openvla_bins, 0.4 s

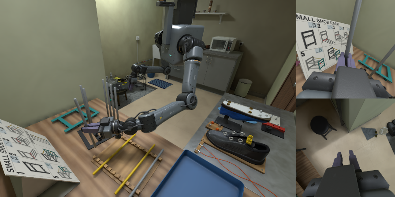R -178 -99 1338, -31 86 40, -51 -50 70, 24. L -288 140 631, -100 5 1, -2 -56 83, 10. Base. Camera 644, 3 -86 -51

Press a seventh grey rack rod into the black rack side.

128 128 128 128 128 128 65 113 100 173 123 169 170 0 128 128 128
